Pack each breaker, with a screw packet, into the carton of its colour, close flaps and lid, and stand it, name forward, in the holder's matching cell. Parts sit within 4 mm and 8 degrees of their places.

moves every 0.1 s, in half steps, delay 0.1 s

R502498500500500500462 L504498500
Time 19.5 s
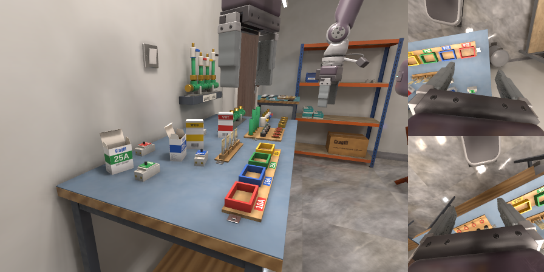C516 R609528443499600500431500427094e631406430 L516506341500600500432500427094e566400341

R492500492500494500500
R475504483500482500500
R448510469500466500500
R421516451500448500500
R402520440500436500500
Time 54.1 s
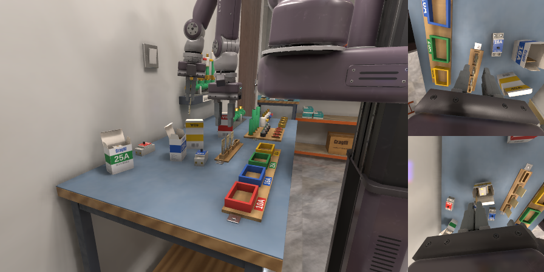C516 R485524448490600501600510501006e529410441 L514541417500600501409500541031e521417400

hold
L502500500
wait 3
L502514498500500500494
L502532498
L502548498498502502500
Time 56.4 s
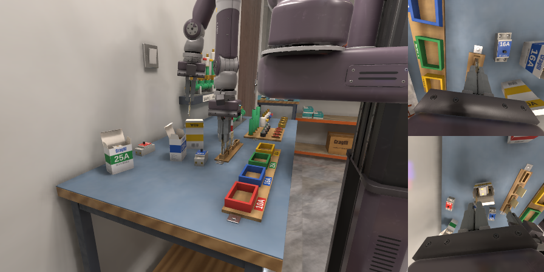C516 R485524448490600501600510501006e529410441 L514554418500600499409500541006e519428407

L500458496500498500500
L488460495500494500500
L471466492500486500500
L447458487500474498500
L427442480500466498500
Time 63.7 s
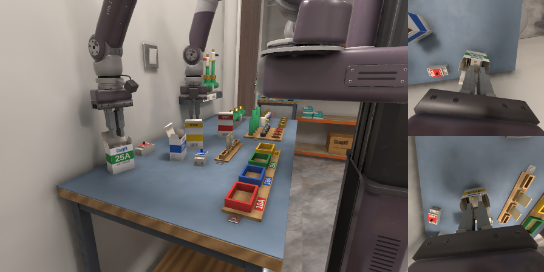C516 R489544449500600500600500502011e518423443 L435544397500600500431500428012e476434378

R502498500500500500540 L502498500500500500540
R502498500500500500540 L502498500500500500540
R502500500500500502540 L502498500500500500540
R502500500500500502540 L502498500500500500540
R502498500500500500539
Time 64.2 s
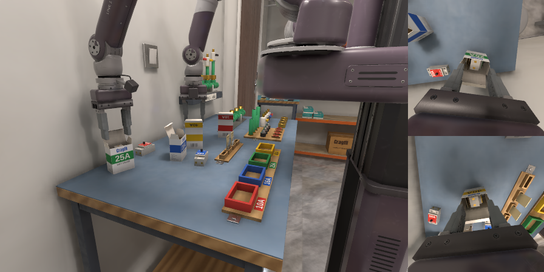C516 R489544448500600500600500502053e518423443 L435544397500600500431500428068e476434378

hold
hold
R500506500 L504506500500502500500
R498520500 L506516502
R496526498 L506524502500502502500
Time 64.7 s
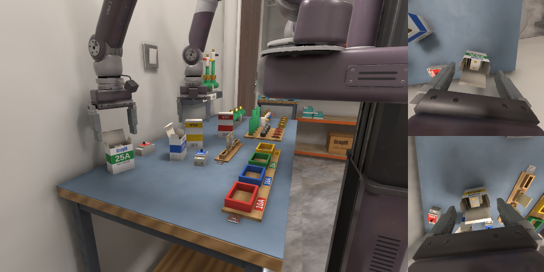C516 R488545449500600500600500502092e516425443 L435545397501600500430500429092e476435379

R498524498 L502524500
R502516500500498502500 L502516500
hold
R504500500
hold
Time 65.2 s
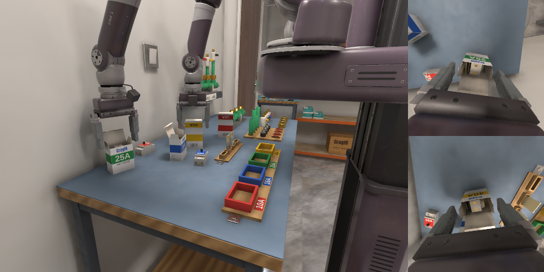C516 R488550448499600500600501502092e515428444 L435550398500600500430500429092e475438379

hold
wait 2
R500498502
hold
hold
R502498500500500500460 L502498500500500500460
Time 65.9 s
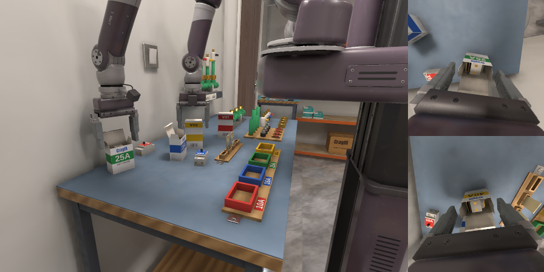C516 R488550449499600500600501502092e515428444 L435550398500600500430500429092e475438379

R502498500500500500460 L502498500500500500460
R502498500500500500460 L502498500500500500460
R502500500500500500469 L502498498500500500490
L502498500500500500492
hold
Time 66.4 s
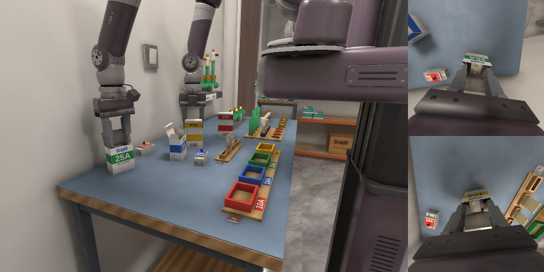C516 R487550449500600500600500502033e515429444 L435550397500600500430500429042e475438379

hold
R504498498 L502500498
R506498498 L500502498
R506500500 L500504500500500498500
R504504500 L502504500
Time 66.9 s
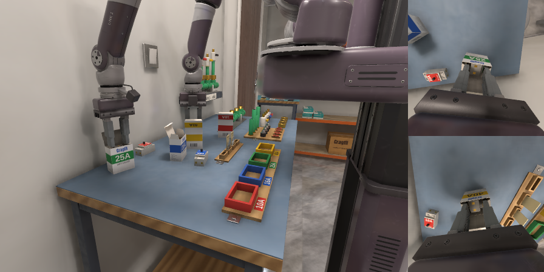C516 R488550449500600500600500502032e515429444 L435550397500600500430500429032e474439379

L502502500
R502500500500500498500
hold
hold
hold
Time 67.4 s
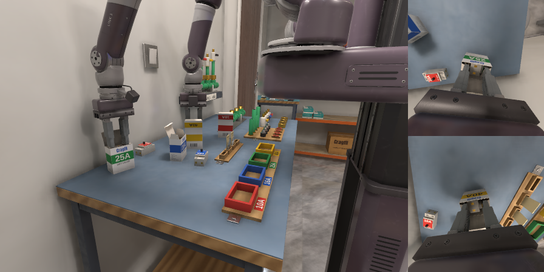C516 R488551449500600500600500502032e514429444 L435551398501600500430500429032e474439379

hold
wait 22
R502486500 L504488498
R502464502 L506466498
R502448502 L506446500506500508500
R502442498 L506436506517500517500
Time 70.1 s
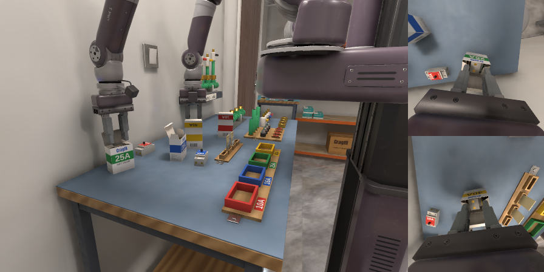C516 R488546449500600500600500502032e516426444 L435546397500600500429500429032e475436379

R503452484 L499448516526500525500
R504476468 L486470527530500528500
R501492458 L472486532530500530500
R501502450 L464496532528500530500
R505508446 L462504534528500528500
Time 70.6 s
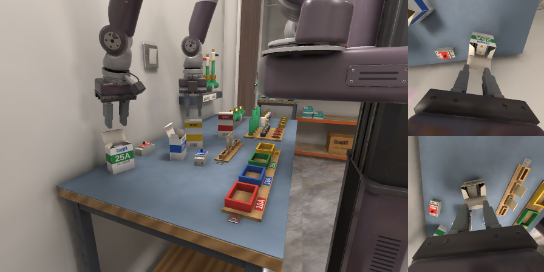C516 R488538442500600501600500502032e520419439 L432537404476594525429501429032e482425374

R505516458 L475514526519500521500
R505526480 L491524513509500510500
R502524506 L506522500500500498500
R500512526 L517512487491500488500
R500500534 L523504483483500483500
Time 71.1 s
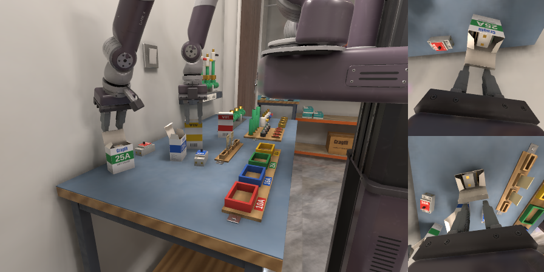C516 R489543436501600500600499502032e518423434 L428541407468589533429501429032e487436371

R502494530 L523498485481502479500
R502492526 L521496487479502477500
R501488520 L517494487479500477500
R501488516 L513494483479500479500
R503492514 L511496481481500481500
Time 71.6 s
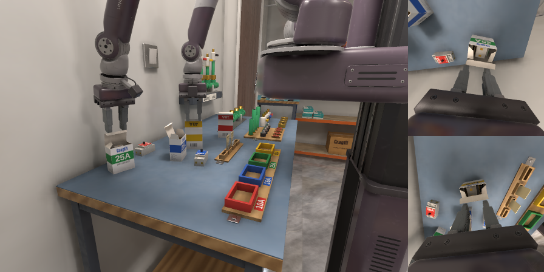C516 R488542443500600500600500502032e518422439 L432541403486598516429501429032e478428377

R503498516 L509500483483500483500
R501504516 L507506486485500487500
R501510514 L507510488487500489500
R501516514 L509514489492500492500
R501514510 L510516491496500496500
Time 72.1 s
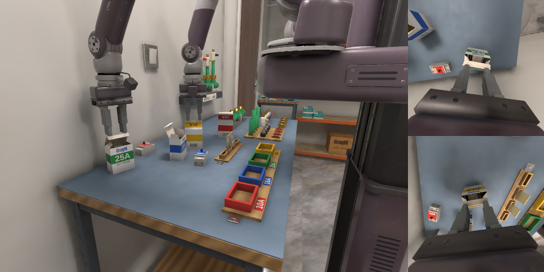C516 R488543448500600500600500502032e518423443 L434543398500600501429501429032e475432379

R502510504 L508512494498500498500
hold
hold
hold
hold
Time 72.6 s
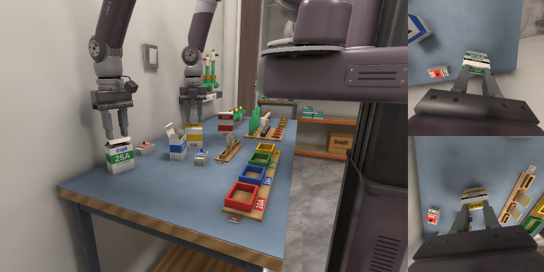C516 R488545448500600500600500502032e517424443 L435545398501600500429501429032e475433379

R500508508 L506506496
R501516514 L512516491
R501522514 L513522489
R503522512 L512522491
R502518506 L508518496
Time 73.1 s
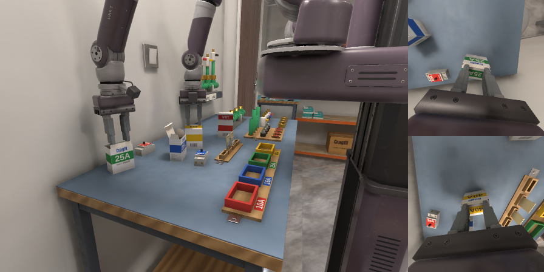C516 R488549451501600500600499502032e516427445 L437548396501600500429501429032e474434379

R502510500 L502510500
R502488492 L496488504
R503468486500502500500 L495472510500502500500
R501454486496510502500 L509470515500516500500
R502446492492520504500 L531480520500534500500
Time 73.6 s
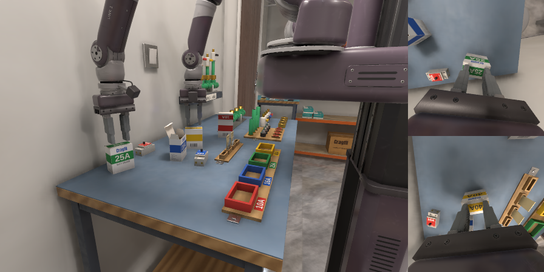C516 R488545449500600499600500499032e518424444 L437546398501600500426501433032e475433380

R502420494486534503500 L558482535500558500500
R498396492480548503500 L571480552502580500500
R497400490474560504500 L556480571502592500500
R497422488470570500500 L527486587500596500500
R493454486464578494500 L490494597500590500500
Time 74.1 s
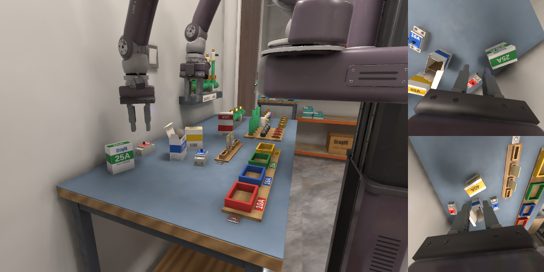C516 R488523447493599485591501459032e529411446 L450542411500600500400500491032e483428387

R493480486459584490500 L466500596502582500500
R493492484457584485500 L464500576502562500500
R495494484453582481500 L477498549502538500500
R497492484453580477500 L489498523502518500500
R499492484450576473500
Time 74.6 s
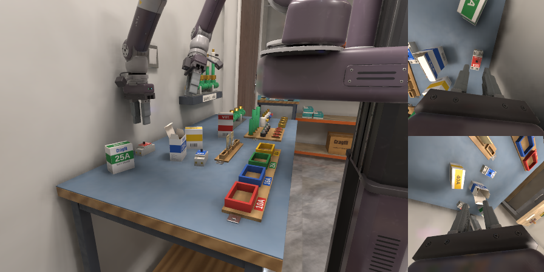C516 R486519444481588457536465413032e532410453 L443542431501600500412501547032e483438397

R499494484450570469500
R495494486452562467500
R495494490462546474500
R500496494475530483500
R502498496487514491500
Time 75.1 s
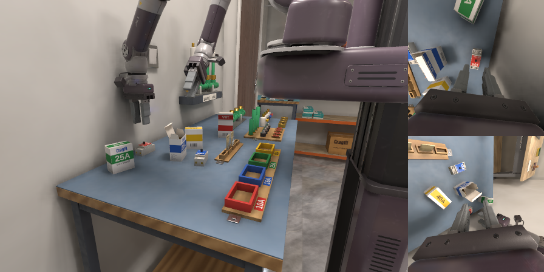C516 R485518441472572437475431432032e530415461 L443542431501600500412500548032e483439397

R504498496
hold
R502498498
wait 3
R502498496
hold
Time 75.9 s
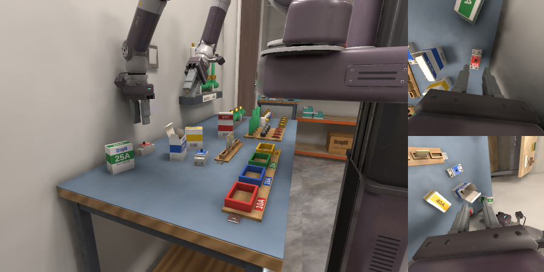C516 R485517440471570435471429436032e530416462 L443542431501600500412500547032e483439397

hold
hold
L500516498500500500524
L500540496
L500564494500502502500
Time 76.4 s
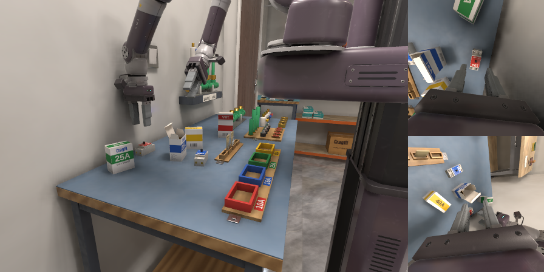C516 R485517440471570435471429436032e530416462 L443546431501600500412501547056e482442398

L502580494
L502580496
L502568498
L502548498
L502528498
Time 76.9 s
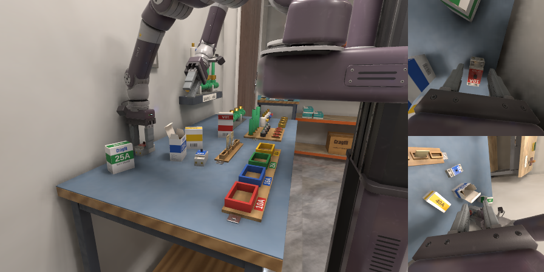C516 R485517440471570435471429436032e530416462 L443565430500600500412500548056e480457399

L502512498
hold
hold
hold
R502498498500500500518 L502498498500500500471
hold
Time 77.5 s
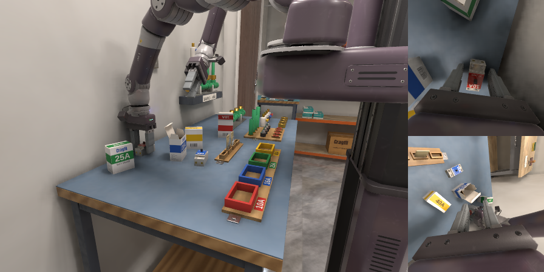C516 R485517440471570435471429436032e530416462 L443567430500600500412500548056e480459400

hold
hold
L502494500
L500486500500500500495
L500474498
